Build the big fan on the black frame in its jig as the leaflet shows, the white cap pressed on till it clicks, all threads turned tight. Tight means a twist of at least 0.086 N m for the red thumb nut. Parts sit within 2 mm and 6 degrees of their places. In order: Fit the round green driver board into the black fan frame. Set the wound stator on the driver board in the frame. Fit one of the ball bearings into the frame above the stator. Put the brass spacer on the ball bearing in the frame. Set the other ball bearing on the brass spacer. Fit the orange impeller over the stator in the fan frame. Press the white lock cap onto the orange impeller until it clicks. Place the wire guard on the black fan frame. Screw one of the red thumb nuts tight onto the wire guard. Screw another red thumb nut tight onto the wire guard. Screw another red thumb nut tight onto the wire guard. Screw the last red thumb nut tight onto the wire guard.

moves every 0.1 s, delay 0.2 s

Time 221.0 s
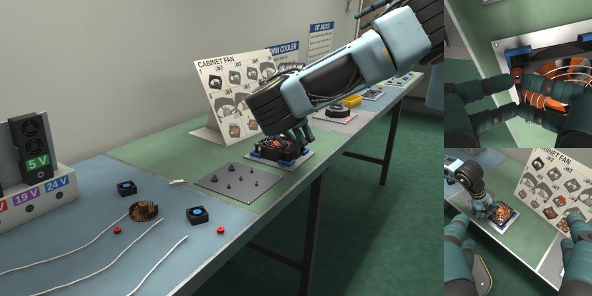C523 R607519522420560505499491600112t519434631i519566631m481566631r481434631e719520514 L551603489510599508435500576005t519510609i519488609m481494607r481506608e524547411

L499500488500571500500
L496500489500571500500t500493495i500511492m500508494r500492494
L494500489500571500500
L492500491500571500500t500492494i500512491m500509493r500491493
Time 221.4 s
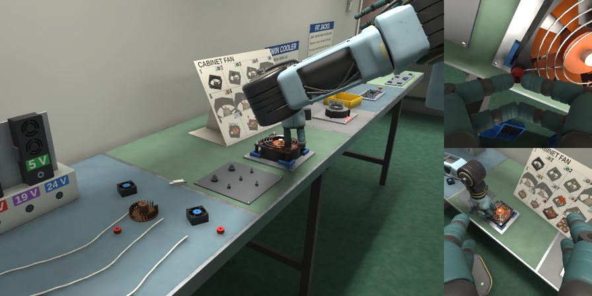C523 R607519522420560505499491600112t519434631i519566631m481566631r481434631e719520514 L552603485513599496525500597005t519510609i519489609m481494607r481505607e523543414

L490500493499571500500
L489500495499571500500t500491494i500513490m500510492r500490492
L489500497499571500500
L488500500500571500500t500490493i500514489m500511491r500489491
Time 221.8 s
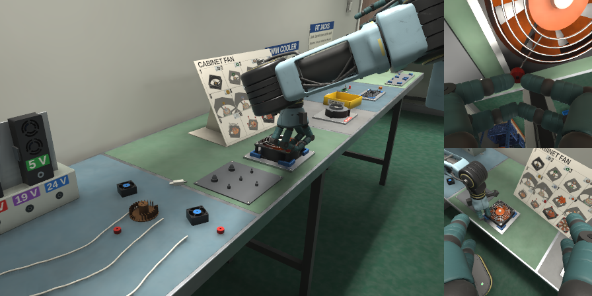C523 R607519522420560505499491600112t519434631i519566631m481566631r481434631e719520514 L550603482506599488590500545005t519510609i519489609m481495607r481505607e522539416

L489500502500571500500
L490500504500571500500t500490492i500515488m500511490r500488490
L491500506499568500500
L494500504499548500500t500491494i500514490m500510492r500490492
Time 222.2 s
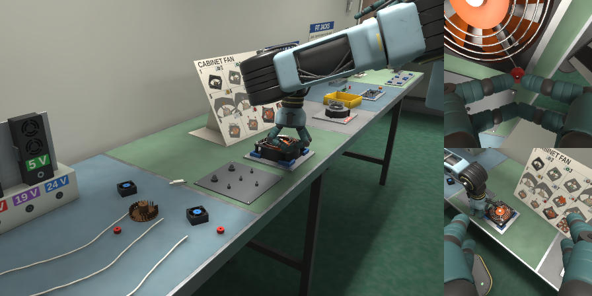C523 R606519522420560505499491600112t519434631i519566631m481566631r481434631e719520514 L546603481494599488592500462005t519510609i519489609m481495607r481505607e521536418

L497500502500525500500t500492494i500512491m500508493r500492493
Lt500491493i500513490m500510492r500490492
L500500500500502500500t500490493i500515489m500511491r500489491
Lt500490492i500515488m500511490r500489490
